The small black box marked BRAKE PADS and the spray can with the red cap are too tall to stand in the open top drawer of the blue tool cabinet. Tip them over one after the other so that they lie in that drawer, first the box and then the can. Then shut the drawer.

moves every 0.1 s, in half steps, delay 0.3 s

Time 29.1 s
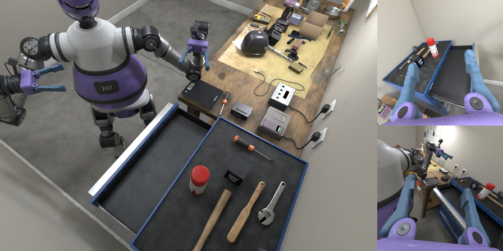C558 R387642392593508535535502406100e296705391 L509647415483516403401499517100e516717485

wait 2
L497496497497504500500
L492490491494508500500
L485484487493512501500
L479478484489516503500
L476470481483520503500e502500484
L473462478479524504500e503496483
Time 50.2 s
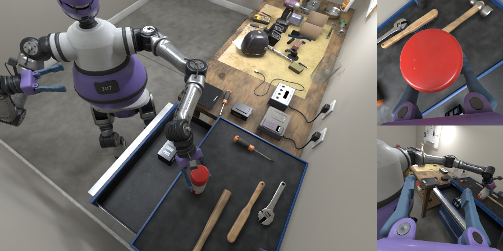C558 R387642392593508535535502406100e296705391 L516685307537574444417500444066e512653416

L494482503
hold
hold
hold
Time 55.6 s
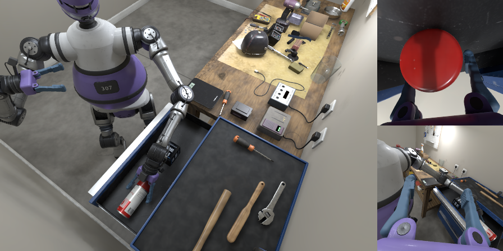C558 R387642392593508535535502406100e296705391 L451735306460567438584500446100e498696416

L501488501500502500500
L503474506
L507452510500500497500
L510436516500502494500
L508430523500504492500e532464505
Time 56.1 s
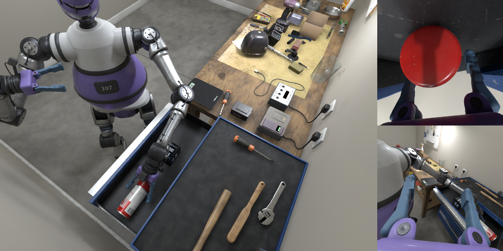C558 R387642392593508535535502406100e296705391 L452732306460568438584500445100e499695416

L502434531500504489460
L492448544499506482460
L481466558499508476460
L473478570498510472460
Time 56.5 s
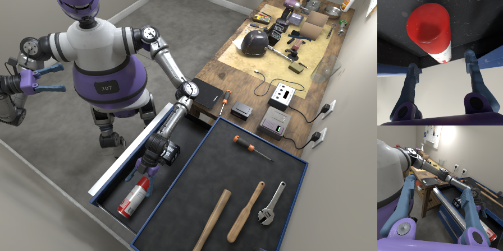C558 R387642392593508535535502406100e296705391 L453717311463570439582494444100e506688417

L466486577499512467460
L465490579501510466460
L465488579499510467478
L466488580499512467500
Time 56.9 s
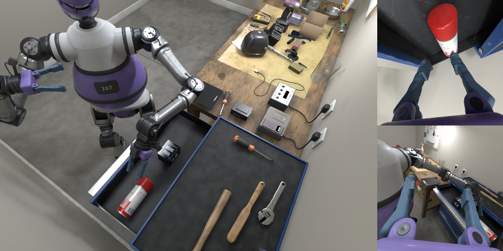C558 R387642392593508535535502406100e296705391 L448711326475576440575476438022e511684420

L466490580501512466500
L465490579501512466500e489472480
L465492579501512466500
L468498573499510467500
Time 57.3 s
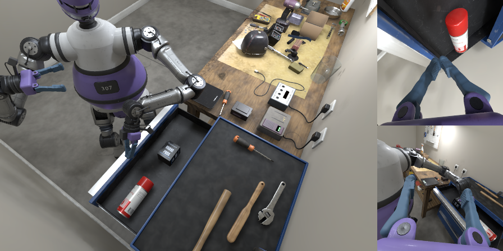C558 R387642392593508535535502406100e296705391 L440708344490580440561458433000e512680419

L472512566500510469500
L481536555502510470500
L488556545500510472500
L492566535500508475500
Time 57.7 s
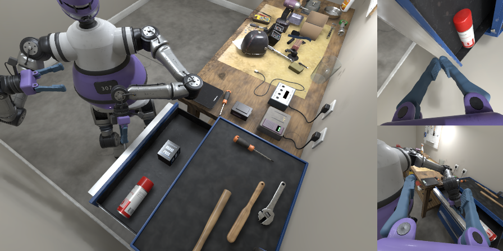C558 R387642392593508535535502406100e296705391 L433708360505580440543444429000e507676414

L495564527499508479500
L498550521499506484500
L500532514502504490500
L500516506
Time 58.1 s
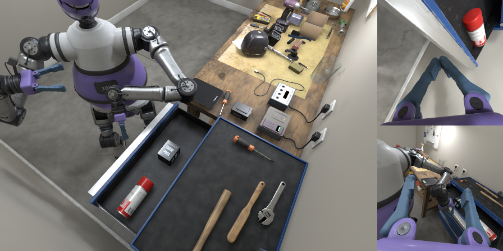C558 R387642392593508535535502406100e296705391 L431721369516577439527437427000e502681411

hold
L500500500500500500500
hold
hold
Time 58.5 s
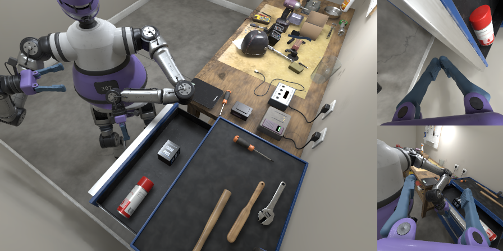C558 R387642392593508535535502406100e296705391 L431726371519577439522436427000e501683411

L506500494
L514500489
L529500481
L541500474
L551500467e541480525
L561500460e545478529
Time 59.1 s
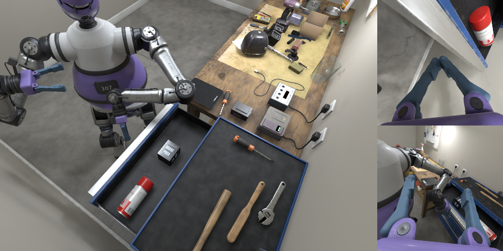C558 R387642392593508535535502406100e296705391 L434726369519577439522436426000e504682413

L576500452499498499500e548480535
L579500449
L581500449
L580500450
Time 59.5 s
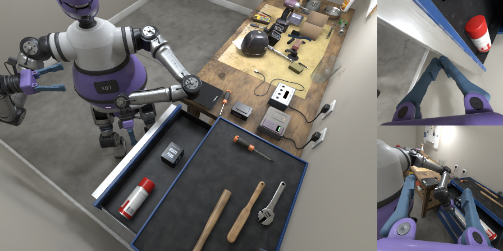C558 R387642392593507535535502406100e296705391 L445726361518577439522436426000e513678419

L580500450
L580500447
L580498447
L577498450
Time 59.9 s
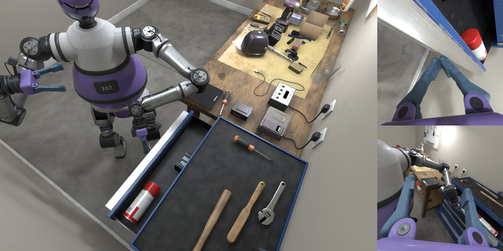C558 R387642392593508535535502406100e296705391 L462726351518577439522436426000e520675426

L570498457
L561500463e508488509
L550500468
L541500474
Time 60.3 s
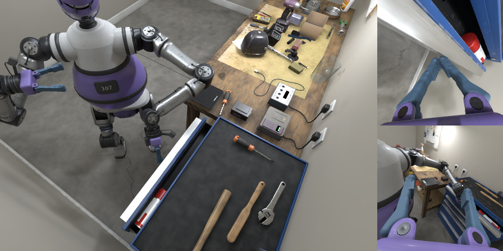C558 R387642392593508535535502406100e296705391 L478726340518577439522436426000e524673431

L529500481
L517500489
hold
hold
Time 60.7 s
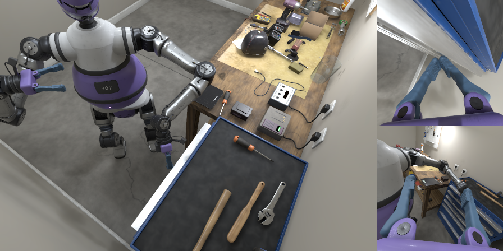C558 R387642392593508535535502406100e296705391 L488726333519577439523436427000e525672431

L503500497
hold
hold
L491496506
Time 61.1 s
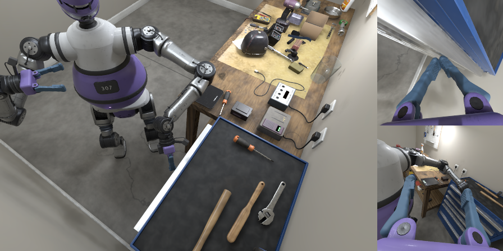C558 R387642392593508535535502406100e296705391 L489726333519577439522436427000e525672431

L480492514500500500540
L460486525500500500540
L447474535500500500540
L441460537500500500540
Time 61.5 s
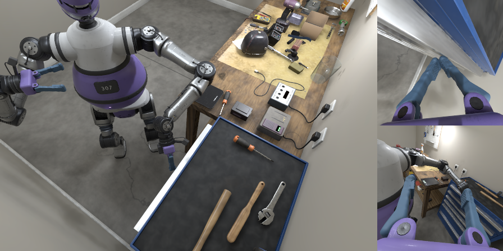C558 R387642392593508535535502406100e296705391 L488725334519577439523436427000e525672431

L444450537500500500540
L447446535500500500540
L451448530500500500525e493472484
L463460522e489478483
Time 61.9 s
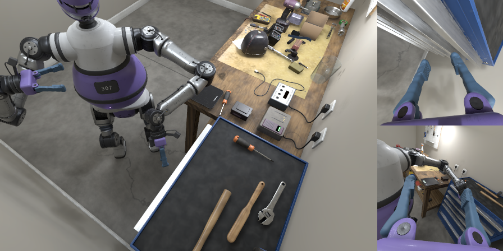C558 R387642392593508535535502406100e296705391 L477718341519576438523435427063e524670430

L479474515
L490488507
hold
hold
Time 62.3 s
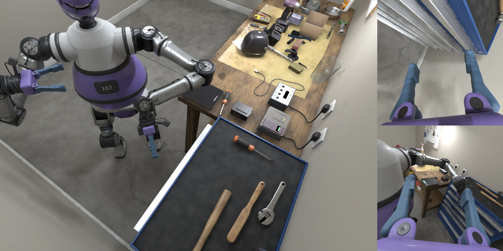C558 R387642392593507535535502406100e296705391 L467708347519576438522435427100e522666427

hold
hold
hold
hold
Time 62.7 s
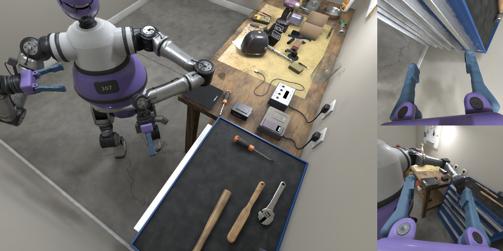C558 R387642392593508535535502406100e296705391 L467707348519576438522435427100e522665427

hold
hold
hold
hold
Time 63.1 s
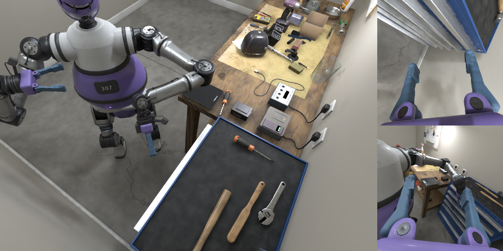C558 R387642392593508535535502406100e296705391 L467707347519576438522435427100e522665427

hold
hold
hold
hold
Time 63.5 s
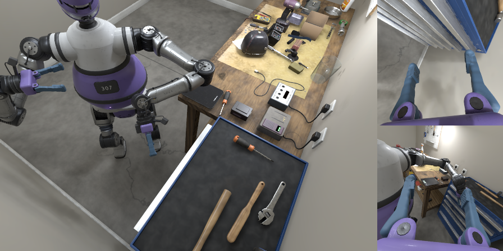C558 R387642392593508535535502406100e296705391 L467707347519576438522435427100e522665427

hold
hold
hold
hold
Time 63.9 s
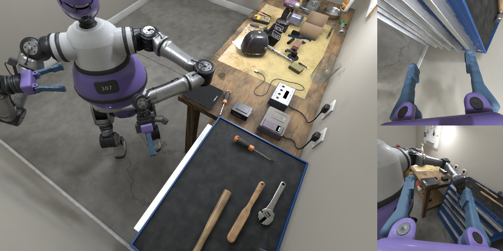C558 R387642392593508535535502406100e296705391 L467707347519576438522435427100e522665427

done
